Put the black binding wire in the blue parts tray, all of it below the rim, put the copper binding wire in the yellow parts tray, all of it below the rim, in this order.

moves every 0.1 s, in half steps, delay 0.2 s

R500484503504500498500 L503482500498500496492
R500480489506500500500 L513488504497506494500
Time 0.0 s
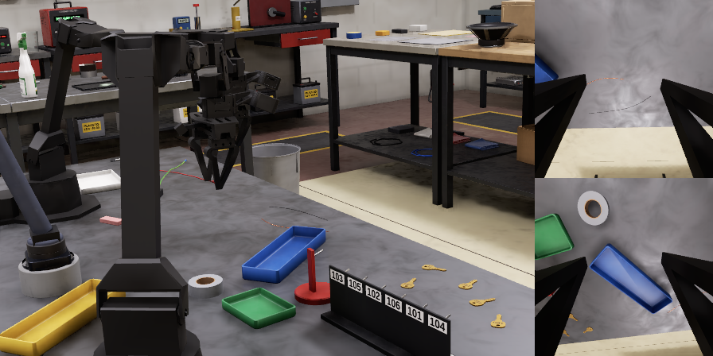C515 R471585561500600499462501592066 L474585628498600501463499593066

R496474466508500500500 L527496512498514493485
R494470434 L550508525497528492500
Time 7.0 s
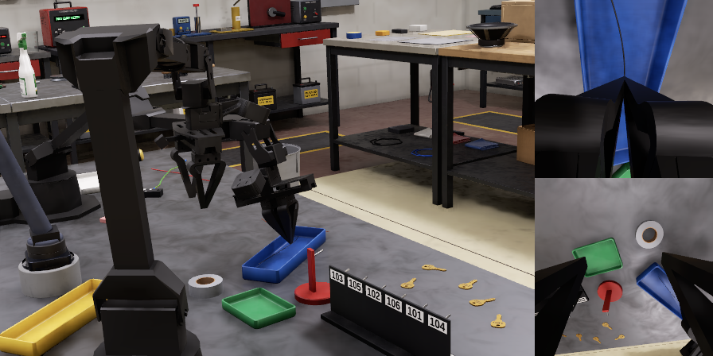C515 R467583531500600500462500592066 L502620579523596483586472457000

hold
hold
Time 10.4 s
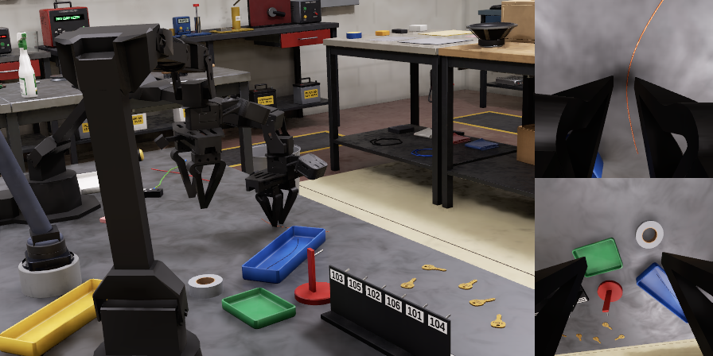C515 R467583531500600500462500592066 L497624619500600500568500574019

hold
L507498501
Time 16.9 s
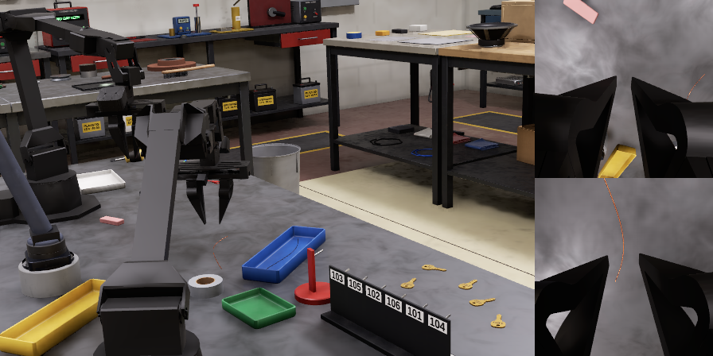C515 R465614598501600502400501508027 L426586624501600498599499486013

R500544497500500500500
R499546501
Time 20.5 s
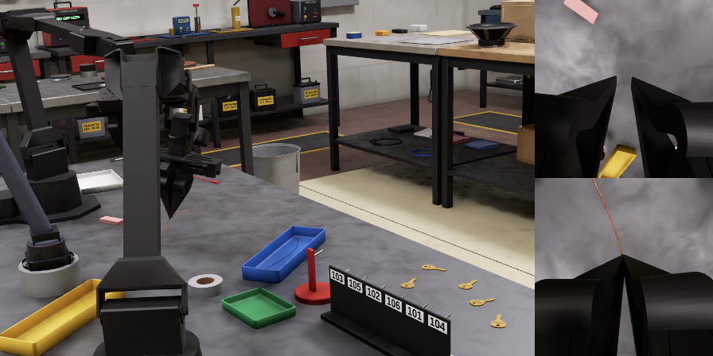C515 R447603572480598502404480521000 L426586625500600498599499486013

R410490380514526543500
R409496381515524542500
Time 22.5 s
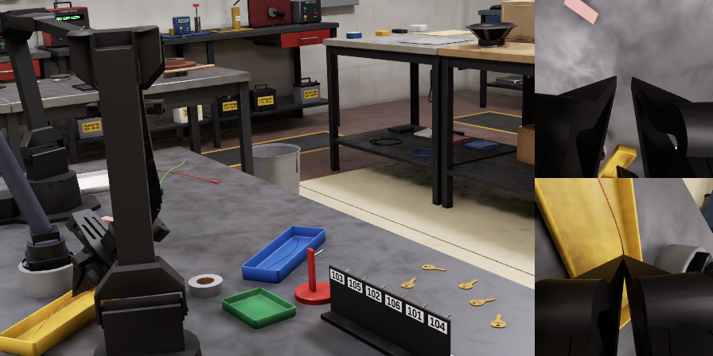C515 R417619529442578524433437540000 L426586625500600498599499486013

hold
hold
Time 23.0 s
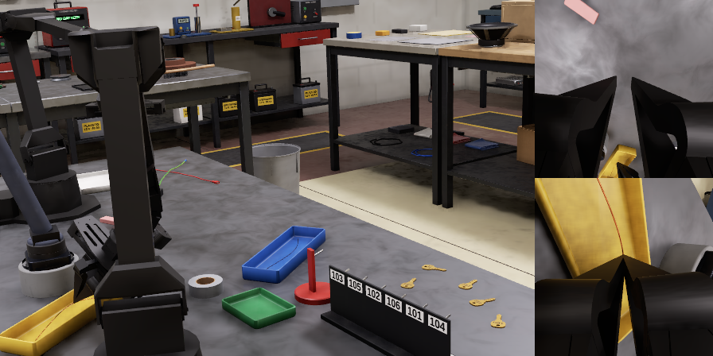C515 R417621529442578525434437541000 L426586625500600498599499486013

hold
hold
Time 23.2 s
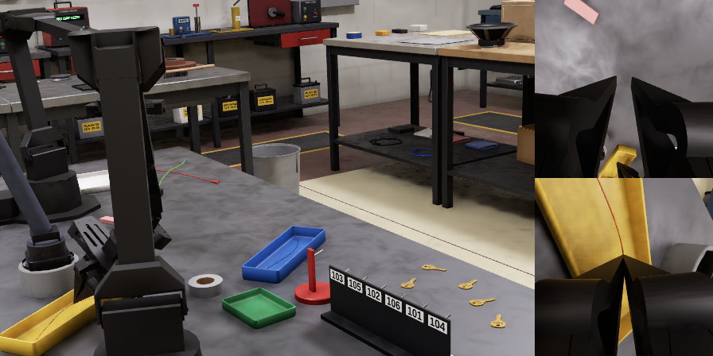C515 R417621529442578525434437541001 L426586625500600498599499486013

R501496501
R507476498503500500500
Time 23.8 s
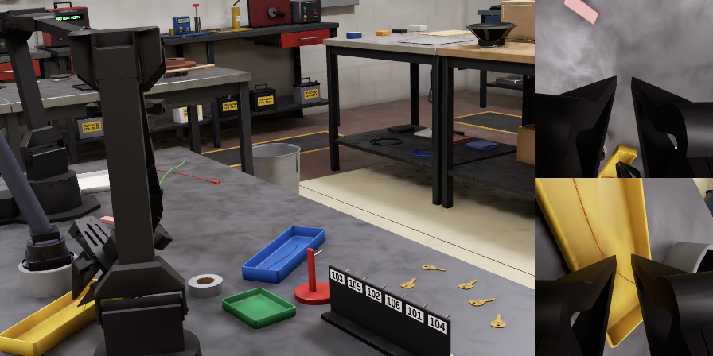C515 R417620529442578525434438543013 L426586625500600498599499486013

R598380515494492451500
R626406517487492438500
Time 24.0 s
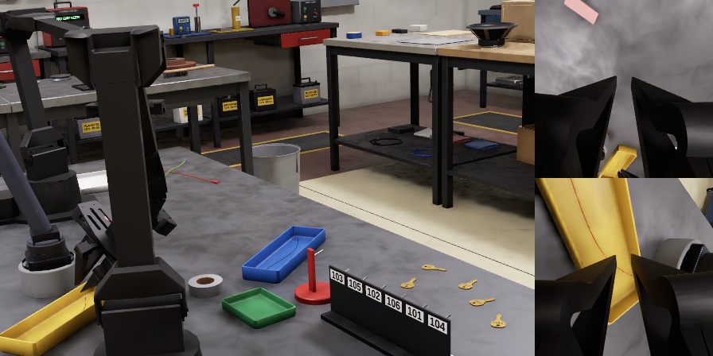C515 R420612528444579524434440545013 L426586625500600498599499486013

R645426518482494431500
R652442522482496431500
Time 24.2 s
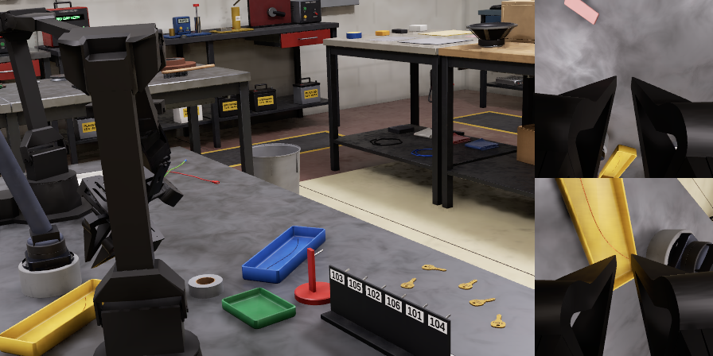C515 R426603529452585521428448546013 L426586625500600498599499486013

R645452521481496438500
R621464518484496452500
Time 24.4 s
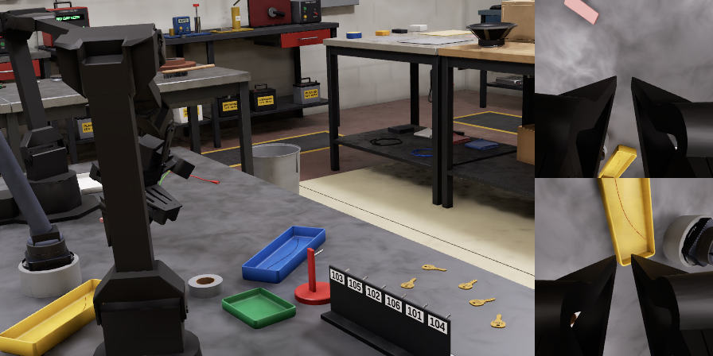C515 R437598530468593515419465547013 L426586625500600498599499486013

R592468513489498468500
R557476510
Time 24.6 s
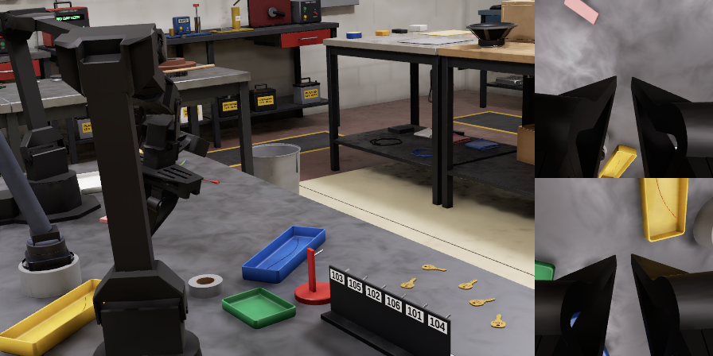C515 R448594531485598509414482547013 L426586625500600498599499486013

hold
hold
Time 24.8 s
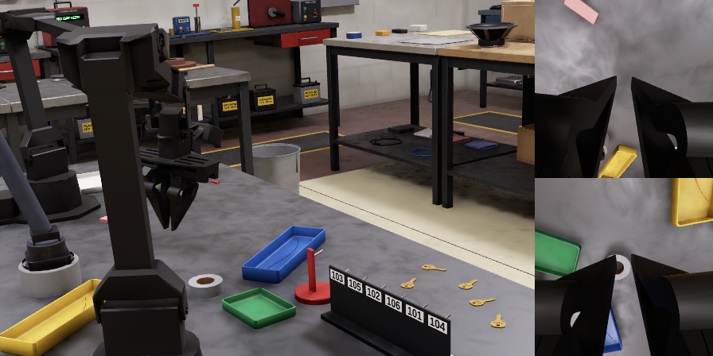C515 R457593531495600504412494547013 L426586625500600498599499486013

hold
hold
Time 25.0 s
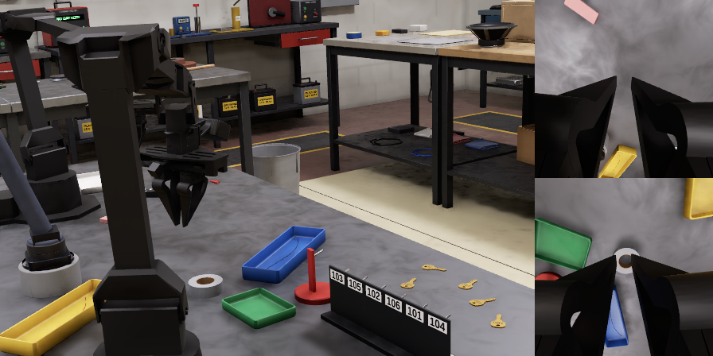C515 R460592531498600503412497547013 L426586625500600498599499486013

hold
hold
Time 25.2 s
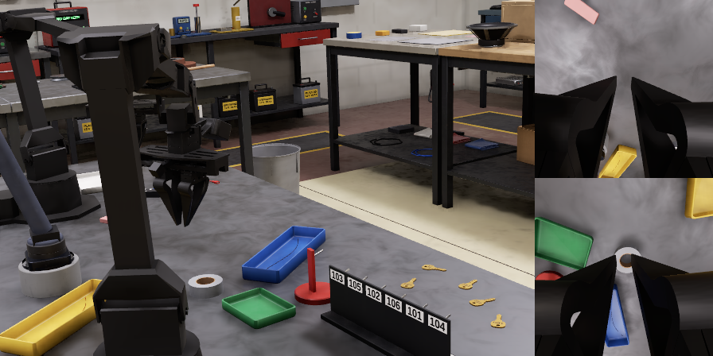C515 R460592531499600503412497547013 L426586625500600498599499486013

hold
hold
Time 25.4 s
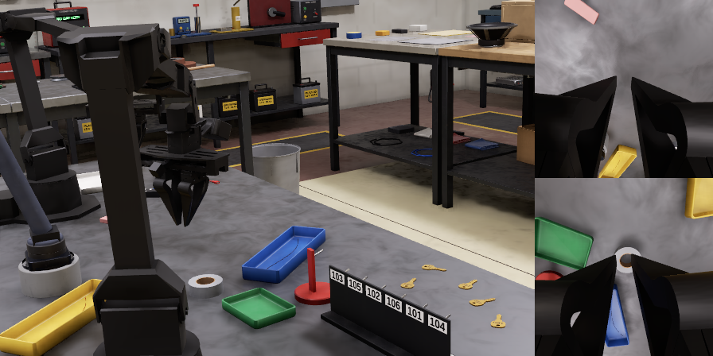C515 R460592531499600503412497547013 L426586625500600498599499486013

hold
hold
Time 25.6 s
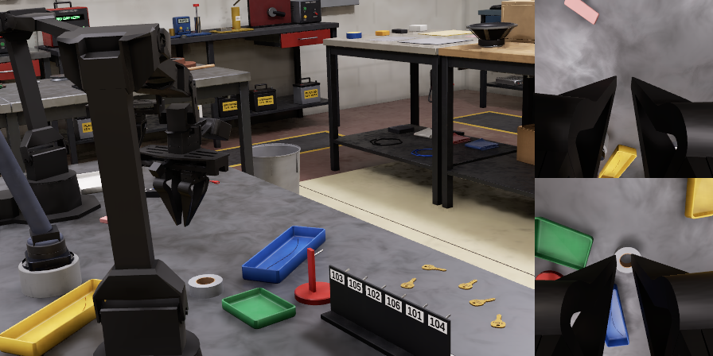C515 R460592531499600503412497547013 L426586625500600498599499486013

hold
hold
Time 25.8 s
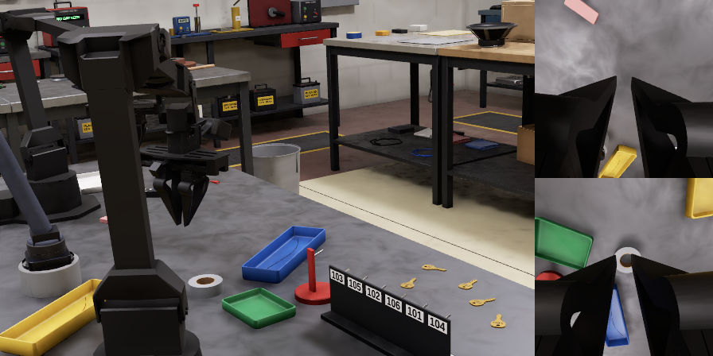C515 R460592531499600503412497547013 L426586625500600498599499486013

done
